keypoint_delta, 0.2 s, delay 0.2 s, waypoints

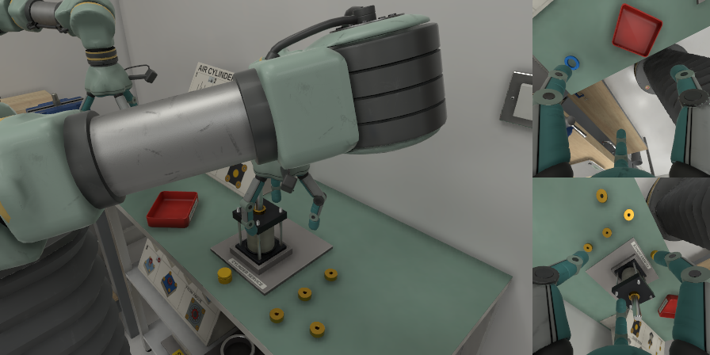R 15 398 554, 0 100 0, -91 0 41, 103, tips 0 -59 147, 51 30 147, -52 29 146. L -343 343 819, 0 100 0, 70 0 -71, 142, tips 0 82 147, 71 -41 147, -71 -41 147. Base. Camera 566, -1 50 86, 100 3 0

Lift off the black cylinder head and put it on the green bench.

R490479530495501481506501520t500500500i500500500m500500500 L500500500 B500501500
